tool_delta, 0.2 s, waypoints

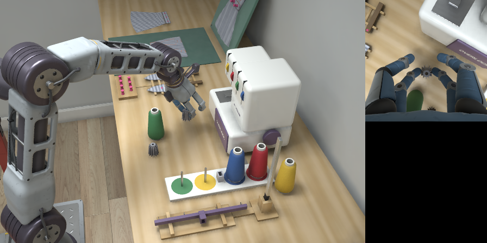R 18 861 1043, 30 91 29, 68 0 -73, 45, tips 18 -31 147, 18 30 147, -18 20 150, -18 -19 150. Camera 944, 0 66 75, 100 1 0

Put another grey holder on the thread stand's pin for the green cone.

R468539470495500510501t500500500i500500500m500483495r500517495
